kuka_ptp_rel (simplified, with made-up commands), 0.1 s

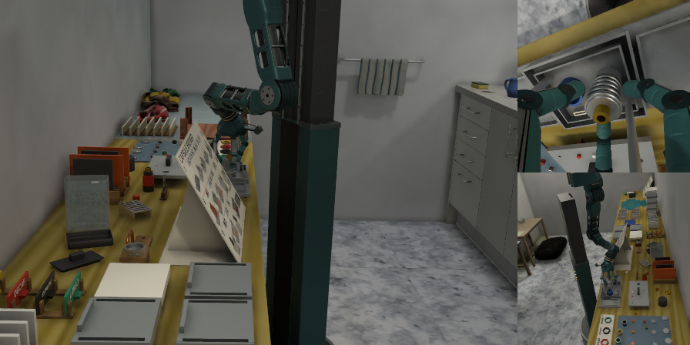R joints 73 -26 115 -44 -86 -83, 47 -183 86, -3 -13 -99, 97 25 -6, 52, tips 0 -34 153, 29 17 152, -30 17 152. Torso joints 837. Base. Camera 936 1643 620, -46 -84 -27, -88 47 3

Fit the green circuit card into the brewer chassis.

PTP_REL {A1 0.00, A2 -0.14, A3 1.36, A4 0.05, A5 -0.88, A6 -0.84}
GRIP(51.8)
